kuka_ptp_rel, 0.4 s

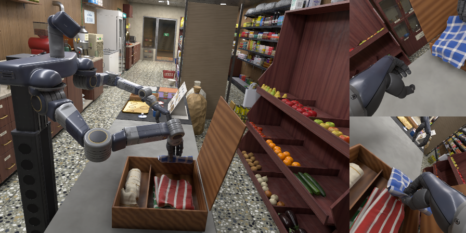R joints 31 73 -75 58 105 -73 -72, 585 -105 177, 8 8 -99, 0 100 8, 0, tips 15 36 125, 23 50 126, 4 51 127, -13 48 122, -27 49 109. L joints 72 81 -99 99 77 -34 19, 536 247 193, 11 -24 -96, -96 24 -17, 30, tips 15 -25 124, 21 -69 125, 4 -69 125, -12 -70 122, -27 -72 109. Torso joints 629. Base. Camera 536 -1126 745, 4 94 -33, 100 -2 8

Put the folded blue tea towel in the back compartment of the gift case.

R: PTP_REL {A1 4.85, A2 -4.21, A3 0.21, A4 -1.29, A5 0.39, A6 0.23, A7 -8.12}
R: GRIP(0.2)
L: PTP_REL {A1 -0.02, A2 -0.16, A3 -0.15, A4 -0.11, A5 -0.12, A6 0.13, A7 -0.06}
SET_torso({t1 1.4})
